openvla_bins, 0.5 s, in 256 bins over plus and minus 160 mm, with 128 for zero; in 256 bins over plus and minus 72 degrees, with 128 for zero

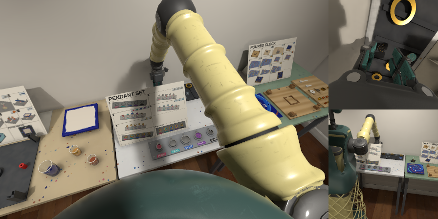R -45 -156 1094, 0 63 78, 32 74 -59, 44. Base. Head -16 51. Camera 1637, 0 -63 -78

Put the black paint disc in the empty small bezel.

123 129 131 128 130 130 101 128 128 128 128 128
